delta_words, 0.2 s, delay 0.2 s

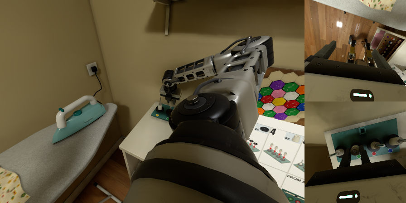R 119 409 573, 19 91 38, 90 0 -44, 27. L -334 225 -98, 0 100 0, 41 0 91, 110. Base. Head -66 35. Camera 535, 0 58 81, 100 0 0

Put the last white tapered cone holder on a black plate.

R down 50 tipaway 0 close 27 L right 0 B500500500 E501500
